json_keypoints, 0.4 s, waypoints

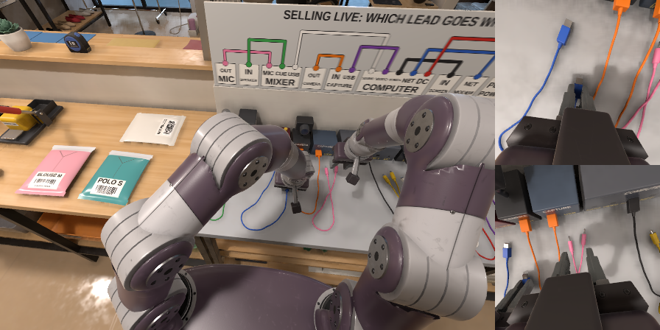R 499 -244 76, 34 1 -94, 2 -100 -1, 34. L 430 -83 17, 34 -2 -94, -5 -100 0, 14. Base. Camera 17 7 649, 61 7 -79, 11 -99 0
{"right": {"points": [457.3, -245.8, 188.4, 498.3, -217.5, 76.0, 499.2, -271.2, 75.6]}, "left": {"points": [389.0, -80.8, 129.8, 428.9, -99.6, 16.9, 430.6, -65.9, 16.9]}, "base": [0.0, 0.0, 0.000]}

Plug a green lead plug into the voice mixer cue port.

{"right": {"points": [455.8, -245.1, 188.6, 498.0, -217.7, 76.4, 498.5, -271.4, 76.3]}, "left": {"points": [389.7, -80.3, 130.4, 429.3, -104.1, 17.5, 431.5, -60.5, 17.5]}, "base": [0.0, 0.5, 0.000]}
